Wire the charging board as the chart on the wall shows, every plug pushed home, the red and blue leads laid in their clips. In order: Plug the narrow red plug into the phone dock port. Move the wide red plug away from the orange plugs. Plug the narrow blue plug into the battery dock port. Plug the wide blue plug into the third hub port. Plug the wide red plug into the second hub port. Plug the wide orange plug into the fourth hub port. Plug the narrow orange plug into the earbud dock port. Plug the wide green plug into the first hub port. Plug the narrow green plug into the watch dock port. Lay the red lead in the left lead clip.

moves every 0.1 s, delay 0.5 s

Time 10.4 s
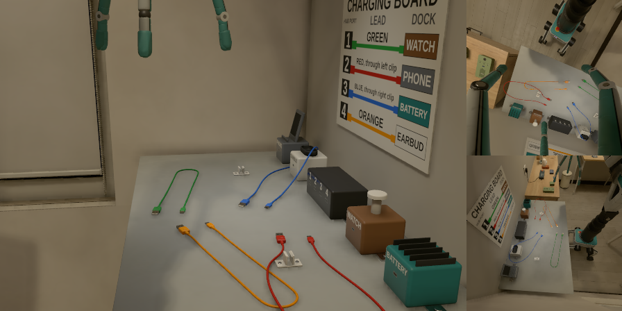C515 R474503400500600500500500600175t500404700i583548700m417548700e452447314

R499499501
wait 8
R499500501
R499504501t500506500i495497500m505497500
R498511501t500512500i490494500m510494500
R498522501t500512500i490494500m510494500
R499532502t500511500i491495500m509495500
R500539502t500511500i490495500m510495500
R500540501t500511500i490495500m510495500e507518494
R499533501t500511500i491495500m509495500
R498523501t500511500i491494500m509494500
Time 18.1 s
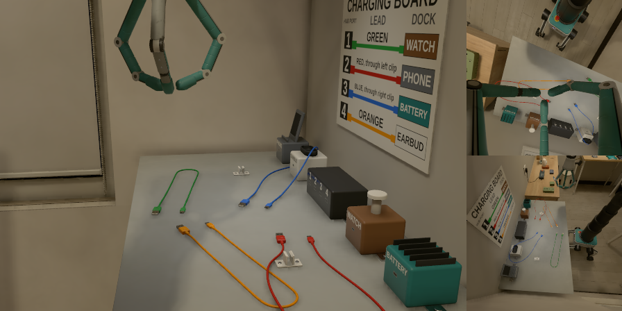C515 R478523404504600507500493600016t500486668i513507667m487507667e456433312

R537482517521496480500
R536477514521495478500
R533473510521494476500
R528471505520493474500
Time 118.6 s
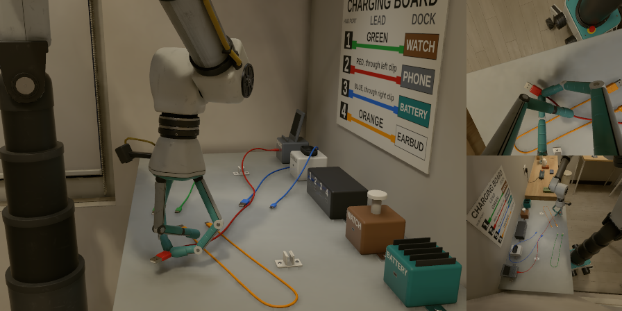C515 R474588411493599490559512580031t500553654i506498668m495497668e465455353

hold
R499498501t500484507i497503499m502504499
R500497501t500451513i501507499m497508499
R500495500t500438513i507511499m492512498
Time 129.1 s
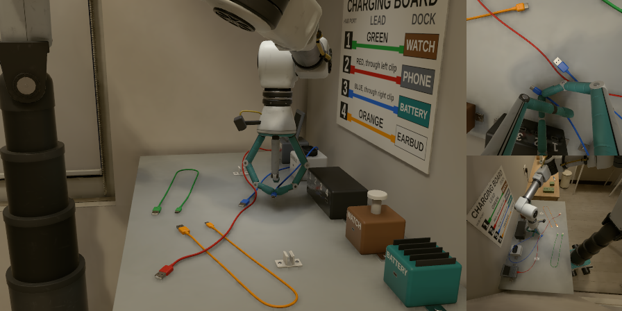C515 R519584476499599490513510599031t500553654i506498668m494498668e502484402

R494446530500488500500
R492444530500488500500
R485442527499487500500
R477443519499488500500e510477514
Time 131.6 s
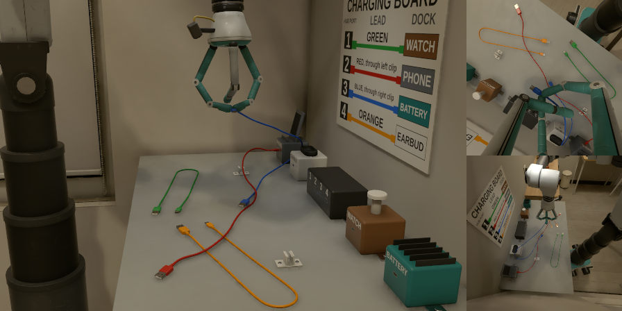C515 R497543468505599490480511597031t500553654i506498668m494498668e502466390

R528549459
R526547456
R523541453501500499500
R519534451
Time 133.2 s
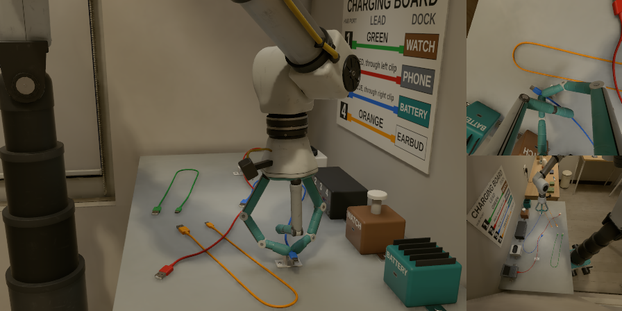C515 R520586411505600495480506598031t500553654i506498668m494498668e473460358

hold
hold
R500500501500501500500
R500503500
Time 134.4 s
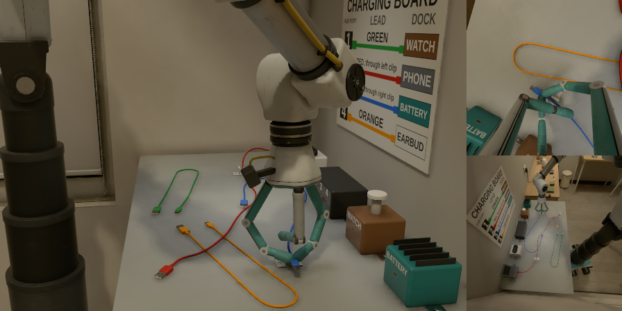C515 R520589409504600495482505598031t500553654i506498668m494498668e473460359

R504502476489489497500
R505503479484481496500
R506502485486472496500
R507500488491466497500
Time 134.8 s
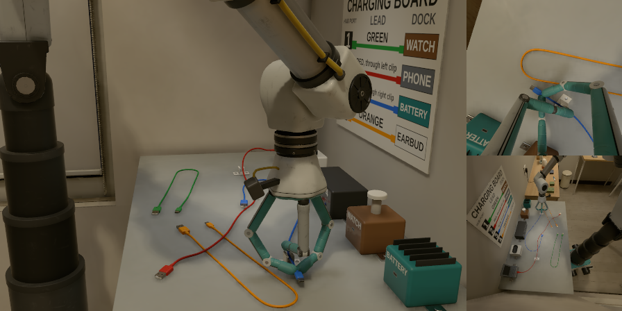C515 R521590403503600497482503598031t500553654i506498668m494498668e471460357

R507498490495462498500
R507498491497461498500
R508497493499461499500
R509496495500462500500
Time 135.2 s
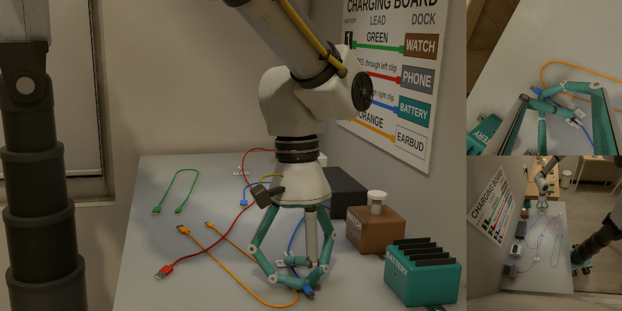C515 R523591394508599486468516593031t500553654i506498668m494498668e471459357

R510495497501462502500
R512493499502462503500
R513492501502461504500
R514491502502461505500
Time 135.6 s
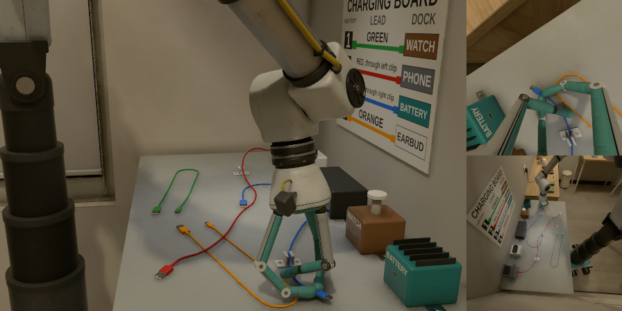C515 R527591391517597485432522570031t500553654i506498668m494498668e469458356

R514492502501461505500
R515492502501464505500
R517492503501473504500
R519492504501485502500
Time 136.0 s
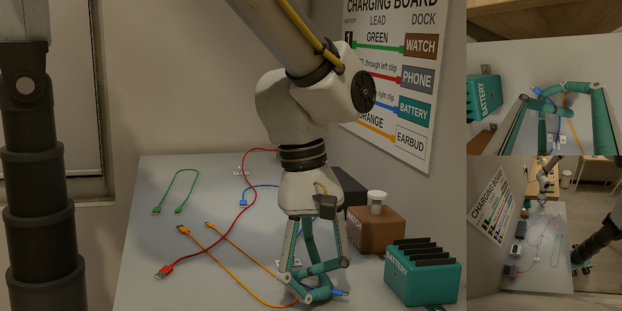C515 R531590390519598495408519533031t500553654i506498668m494498668e467456354

R516493504500494500500
R511496503
R505497502
hold
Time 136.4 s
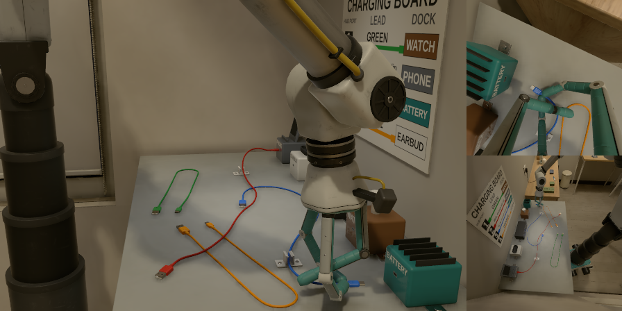C515 R536588391512599503401513491031t500553654i506498668m494497668e468456355

hold
hold
hold
hold
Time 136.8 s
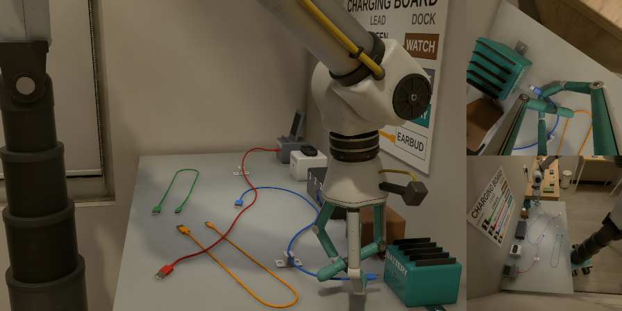C515 R541586392511599505402512482031t500553654i506498668m494497668e470458356

hold
hold
hold
hold
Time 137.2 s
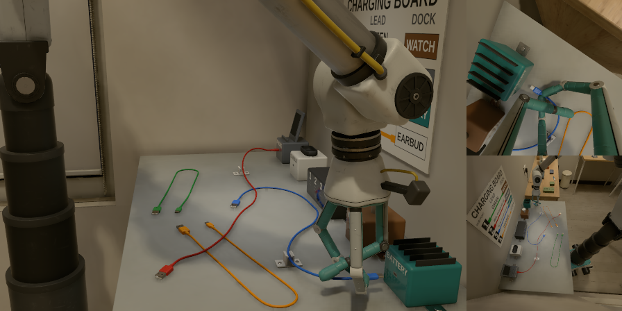C515 R542586392511599505402512482031t500553654i506498668m494497668e470459357

hold
hold
hold
hold
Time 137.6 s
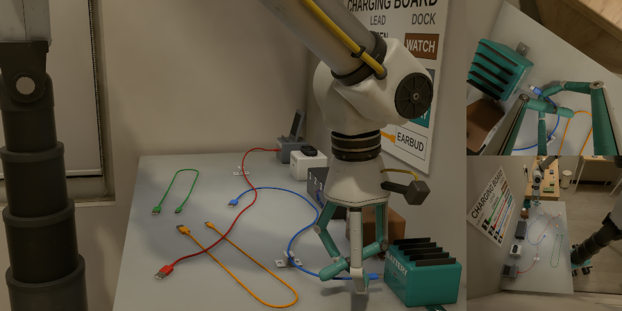C515 R542586392511599505402512482031t500553654i506498668m494497668e470458357

hold
hold
hold
hold
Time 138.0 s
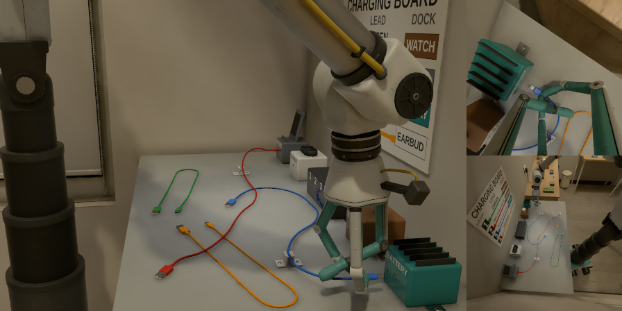C515 R542586392511599505402512482031t500553654i506498668m494497668e470458357

hold
hold
hold
hold
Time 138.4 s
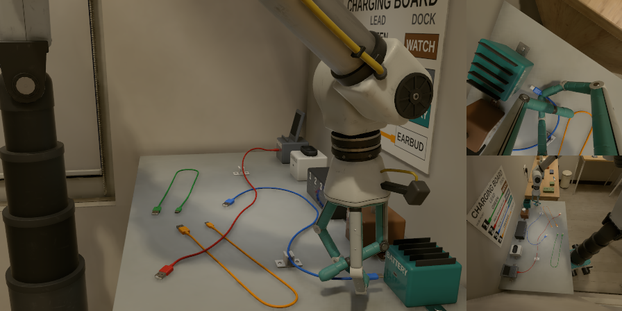C515 R542586392511599505402512482031t500553654i506498668m494497668e470458357

hold
hold
hold
hold
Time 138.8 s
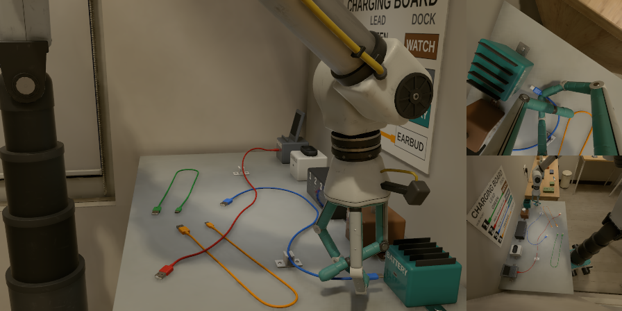C515 R542586392511599505402512482031t500553654i506498668m494497668e470458357

hold
hold
hold
R501498501501499501500
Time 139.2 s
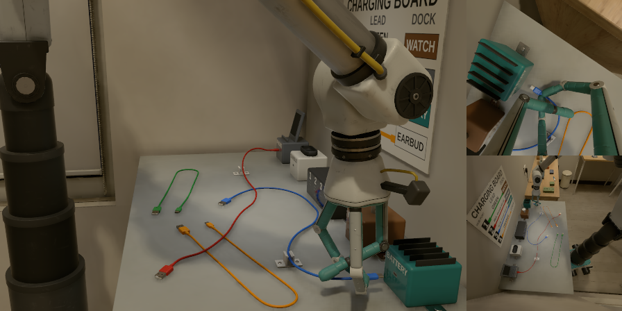C515 R542586392511599505402512482031t500553654i506498668m494498668e470458357

R503498501502498501500
R506499502503497501500
R508499502504497500500
R507499503
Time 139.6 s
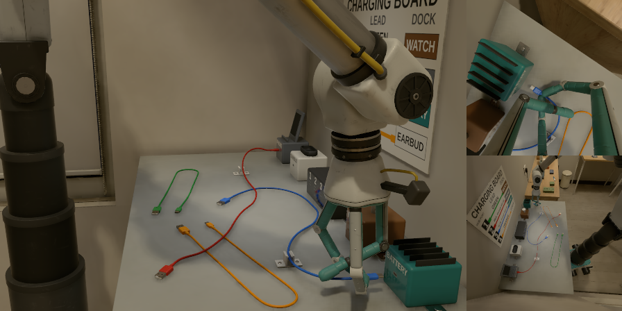C515 R542586392511599505402512482031t500553654i506498668m494498668e470458357

R505498502
R502498502
hold
hold
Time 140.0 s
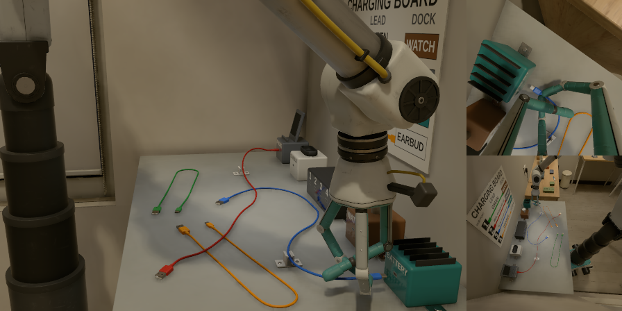C515 R543586392510599507403511480031t500553654i506498668m494498668e471459357

hold
hold
hold
hold
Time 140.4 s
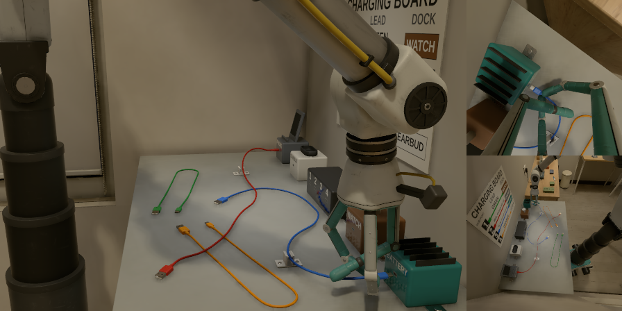C515 R545586393510599510403512479031t500553654i506498668m494498668e472460358

R499498501499500500500
R499498501498499500500
R500498502
R502499502
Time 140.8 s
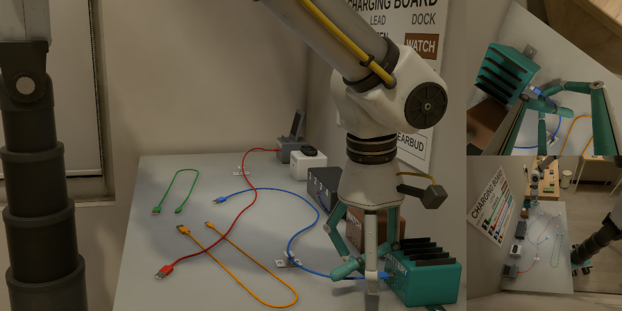C515 R545586393510599510403512479031t500553654i506498668m494498668e472460358

R504499501
R505499501
hold
hold
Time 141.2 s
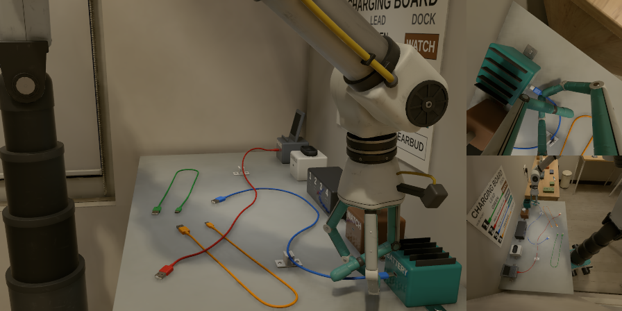C515 R545586393510599508403512479031t500553654i506498668m494498668e472460358

hold
hold
hold
R504497502
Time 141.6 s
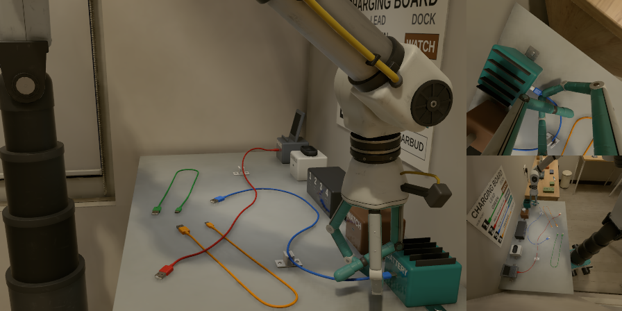C515 R547586393510599508403511478031t500553654i506499668m494498668e473461358

R507496502i491498496m509499496
R510495503m509498496
R511494503m509496495
R512494503
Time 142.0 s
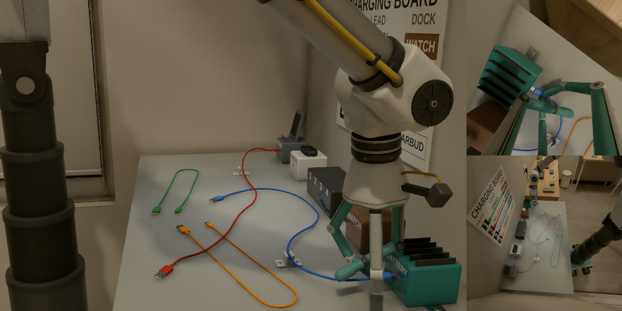C515 R547586393510599508403512478030t500553654i506499668m494499669e473461359

R512494503i492493494
R511495503
R509495503
R502497502
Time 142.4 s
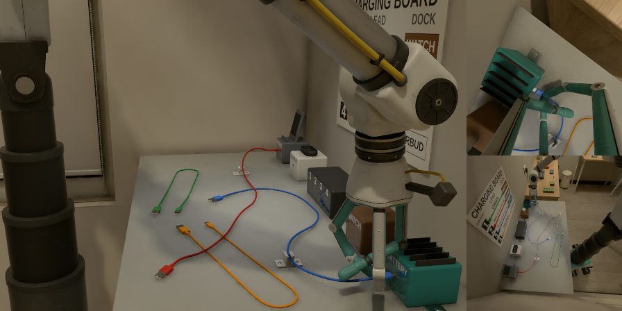C515 R548586393510599508403511478031t500553654i506503670m494503670e473462359

R498498502
R497499502
hold
hold
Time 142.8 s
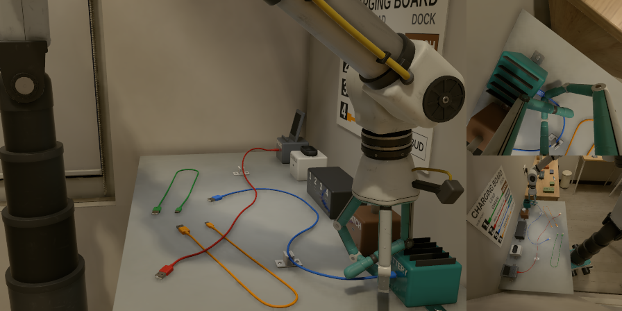C515 R550586393510599508403511478033t500553654i505505670m493505670e474462360

hold
Ri502501502m498501502
Ri503502502m497502502
hold
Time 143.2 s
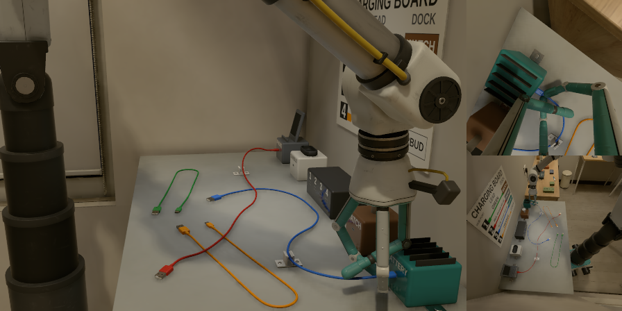C515 R549586393510599508403512478031t500553654i506502669m494501670e474462359

Ri504501502m496502502
Ri504501502m496502502
Ri504502502
Ri503502502m497502502
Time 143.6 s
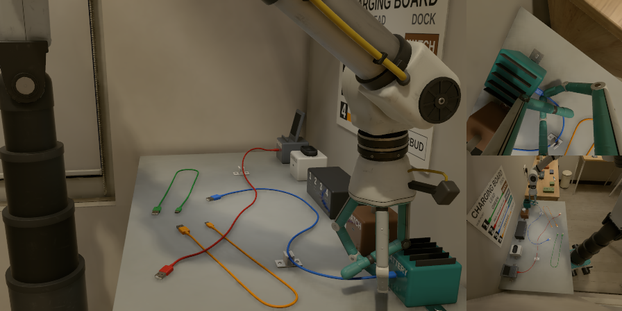C515 R549586394510599508403512478032t500553654i507502670m493501670e474462359

Ri503503502m497503502
Ri503503502m497504502
Ri503503502m497504502
Ri503503502m497503502
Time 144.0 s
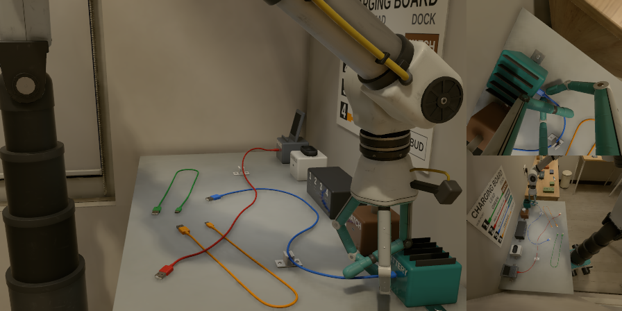C515 R550586394510599508403512478039t500553654i512504673m489504673e474462359

Ri503503502m496503502
Ri504503502m496502502
R497497500t500484507i510506495m490506495
R493493500t500451514i504502490m496503490
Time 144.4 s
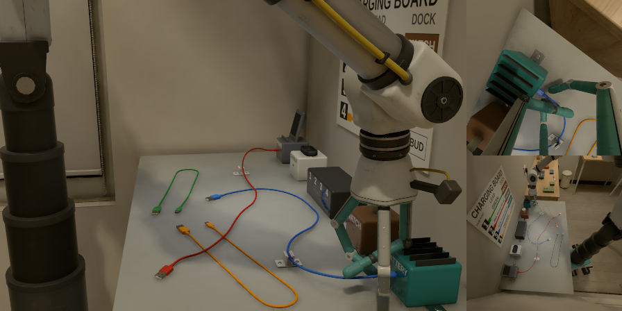C515 R549586394510599508403512478045t500553654i515508675m485508675e474462359

R487485499t500435512i498499491m501499491
R475473501500497500500i494496495m506496495
R466465506500491500500i492496499m508495499
R462468521500476500500i496497500m505498500
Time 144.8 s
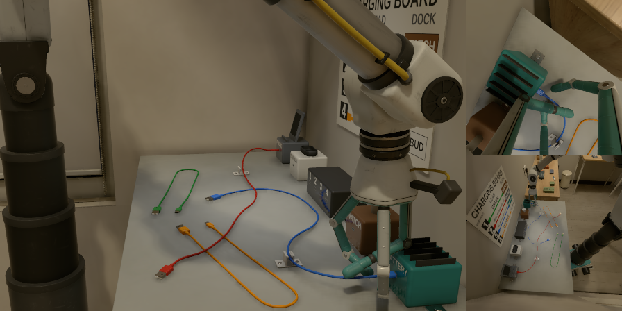C515 R549586394510599508403512478052t500553654i519511677m481511677e474462359

R463479536499461500500i496498500m504498500
R468490548500450500500t500502499i499499499
R471496553500445499500t500506497i494497497m505497497
R473498554500444499500t500501499i499499499m501499499
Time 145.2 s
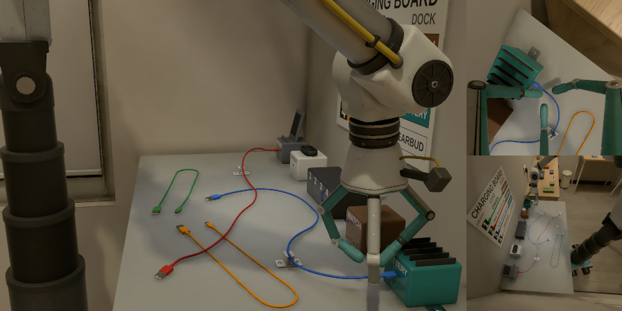C515 R545580393510599508403512477025t500487668i519511667m481511667e471459357

R472498554500444499500t500498501i499500501m501500501
R473498553500445499500
R473498553501445499500
R473498553501445499500
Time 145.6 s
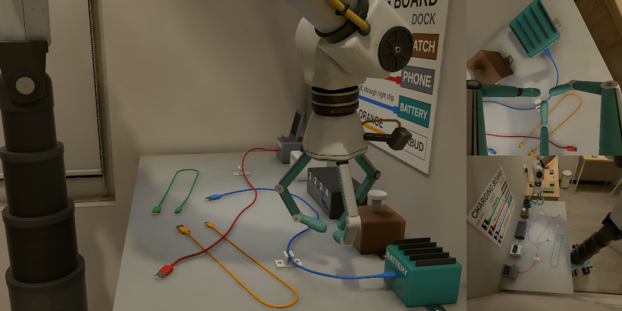C515 R533574405507599511423512437018t500486667i515508667m486508667e466453354

R473498553501445500500e524517519
R473498554501444500500
R474498554501444500500
R473499553501444500500
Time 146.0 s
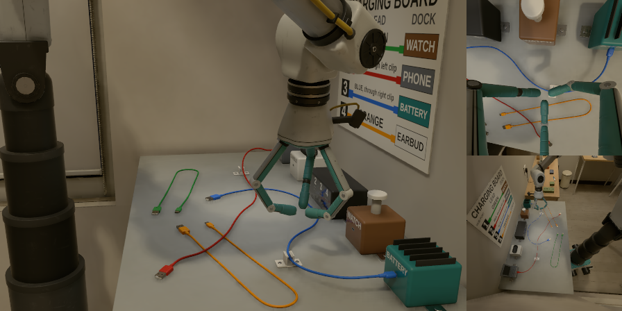C515 R523573423500599513479513403017t500486668i513508667m487508668e470457356

R473498553501445500500
R473498553501445500500
R473498553501445500500
R473498553501445500500e531520546
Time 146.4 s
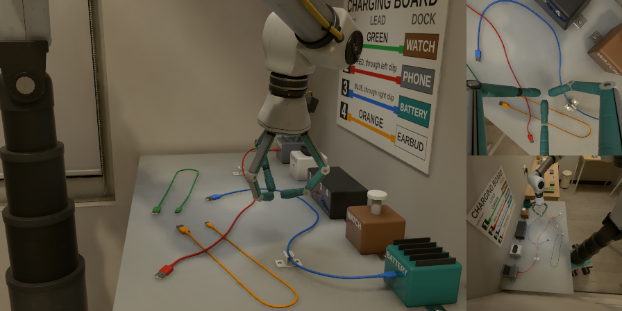C515 R514573441492599512543514411017t500486668i513508667m488508668e478463362

R473498553501444500500e532516551
R472498553501444501500
R473500552500445501500
R476507548500450501500
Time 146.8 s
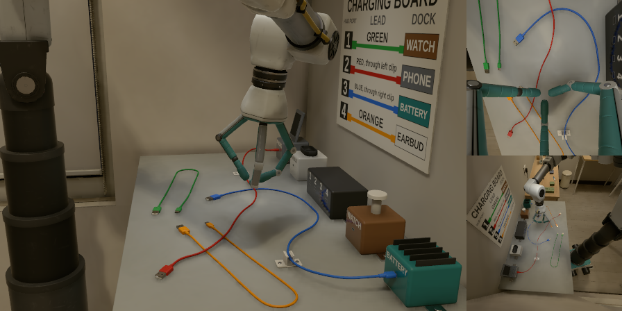C515 R505573459486599505588515456017t500486668i513508667m488508668e488471374

R479515541500458501500
R486519526500473500500
R492518513500487500500
R497512503
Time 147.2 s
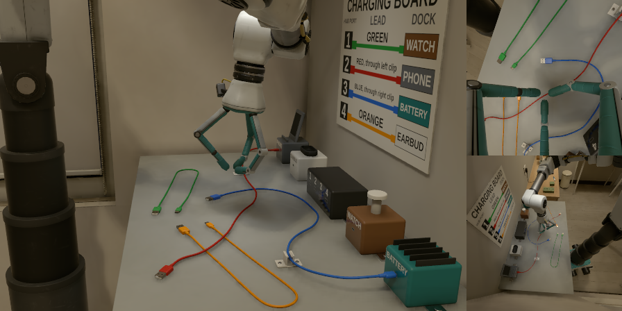C515 R496573476484599497597516520017t500486668i513508667m488508668e499477391

hold
hold
hold
hold
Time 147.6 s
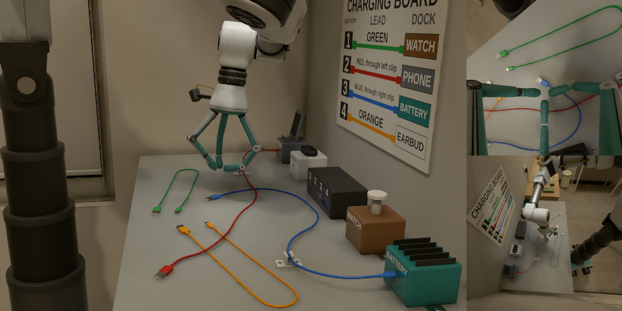C515 R490578489487599489578517561017t500486668i513508667m488508668e506483410

Rt500507506
hold
Rt500507506
Rt500507505
Rt500507505
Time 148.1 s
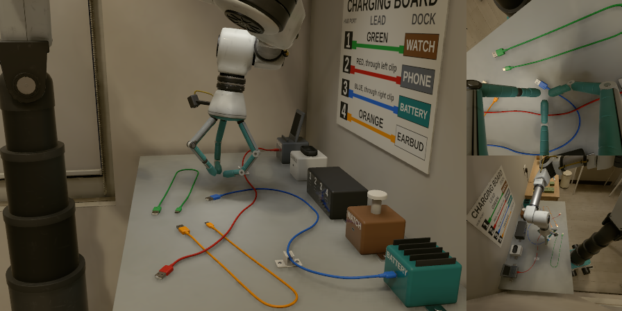C515 R489580489487599489577517562017t500486668i513508667m488508668e506485411

Rt500508505
Rt500510502
Rt500512499
Rt500514496
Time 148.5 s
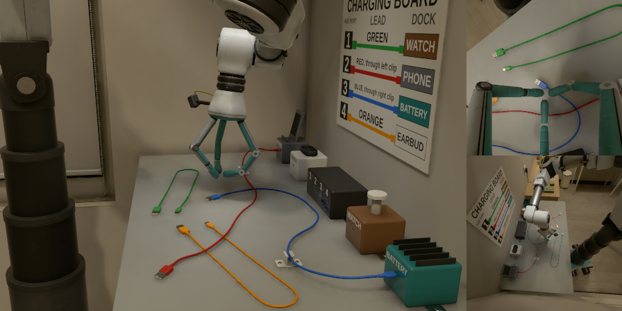C515 R489580489487599489577517562012t500493675i513508667m488508668e506485411

Rt500515494
Rt500515494
Rt500514493
Rt500514493
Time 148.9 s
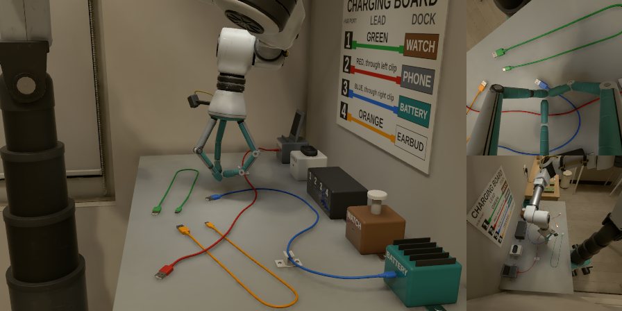C515 R489580489487599489577517561010t500505680i513508667m488508668e506485411

Rt500514492
R499501500t500513492
R499503500t500513491
R498508500t500513491
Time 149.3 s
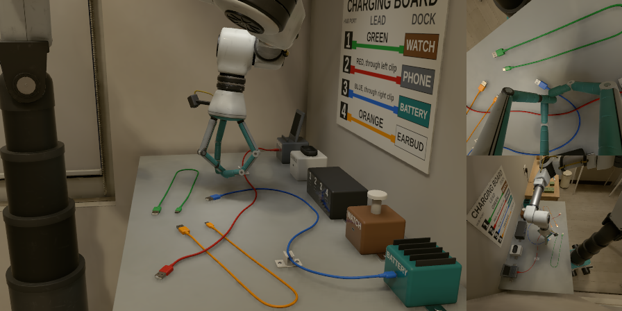C515 R489580489487599489577517561023t500524673i513508667m488508668e506485411

R498511500t500510493
R497514499t500505496
R497515499
R497515499
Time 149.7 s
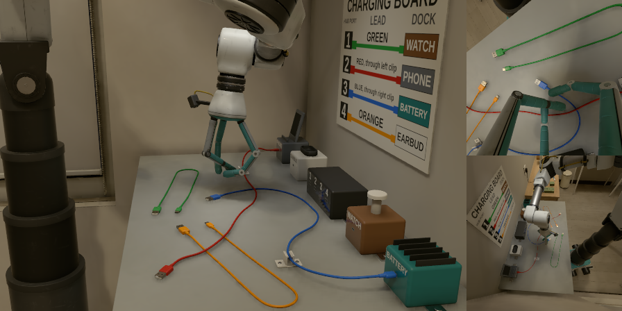C515 R489580489487599489577517561035t500542663i513508667m488508668e506485411

R498515500500500500500
R499515500
R499514500
R499510500
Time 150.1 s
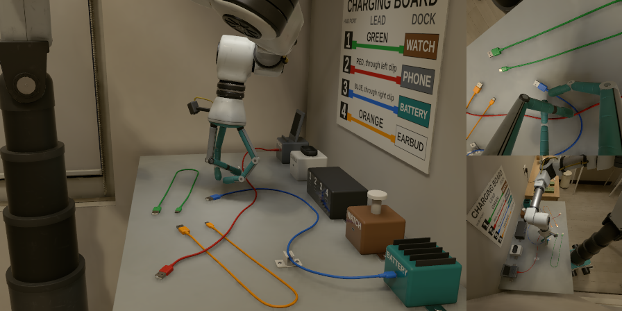C515 R489584489487599489577517562043t500553654i513508667m488508668e505486412

R499506501
R499503501
hold
hold
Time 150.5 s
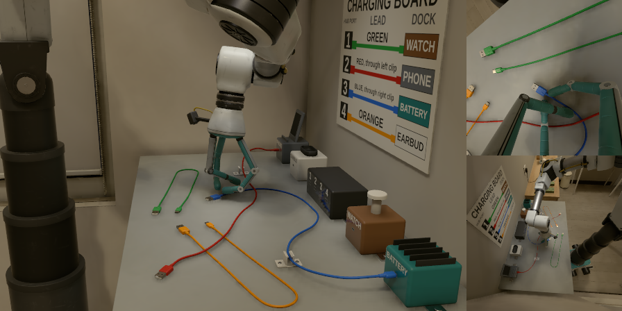C515 R489590488486598489577517561043t500553654i513508667m488508668e504489413

hold
Ri492495504m508495504
hold
Ri484490488m509495504
